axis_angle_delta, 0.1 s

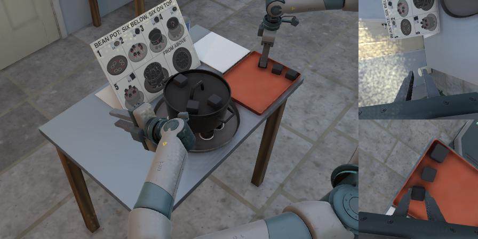R 641 -399 35, 0 0 -100, -43 90 0, 37. L 703 331 228, 91 0 -41, -41 0 -91, 28. Base. Camera 72 769 1040, 45 -50 -74, -75 -67 0

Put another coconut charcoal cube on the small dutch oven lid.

right position: 0.1 0.5 4.3; rotation: 0.00 0.03 1.00 2.0; gripper: 0.0
left position: 0.0 0.0 0.0
base: 0.0 0.0 0.0
